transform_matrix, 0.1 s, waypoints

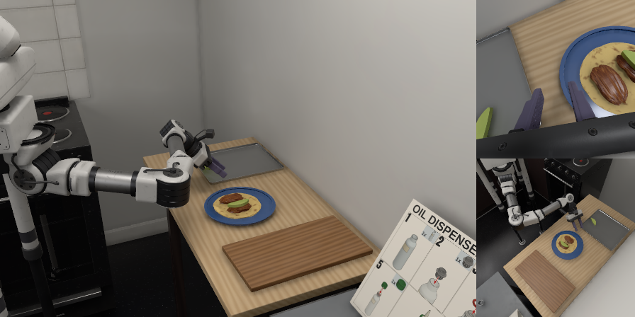R 745 304 79, 71 4 -71, 6 -100 0, 38. Base. Camera 660 -1192 863, 9 89 -44, 99 -10 -2
matrix: 0.705 0.055 0.707 0.745 0.040 -0.998 0.038 0.304 0.708 0.001 -0.706 0.079; gripper: 0.038
base: 0.000 0.000 0.000

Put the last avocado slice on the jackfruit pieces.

matrix: 0.704 0.039 0.709 0.730 0.028 -0.999 0.028 0.353 0.710 0.001 -0.705 0.075
